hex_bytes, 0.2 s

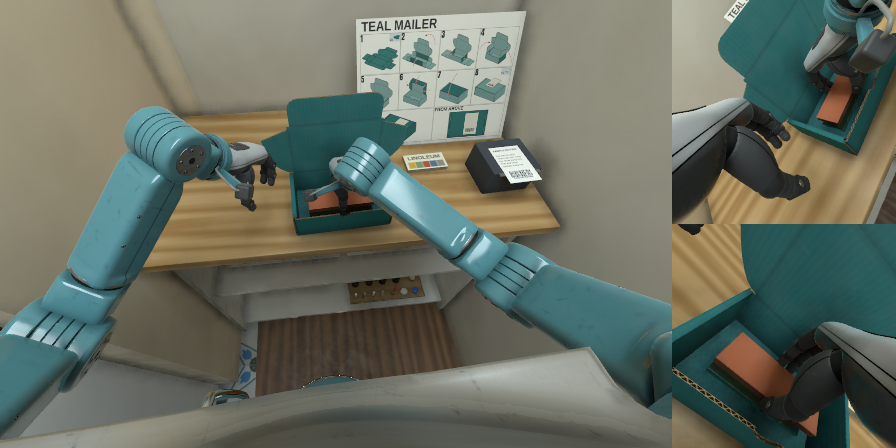R 10 508 412, 0 100 1, -15 -1 99, 44, tips 15 16 124, 21 75 126, 4 76 125. L -147 422 354, 0 100 0, -32 0 -95, 52, tips 15 -13 125, 21 -80 125, 4 -80 125. Base. Head -8 57. Camera 1396, 0 83 55, 100 0 0

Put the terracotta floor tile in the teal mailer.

7FF7F58AF800800800B21800800800800800800800800800800800800800800800748800800800800800800800800800800800800800800
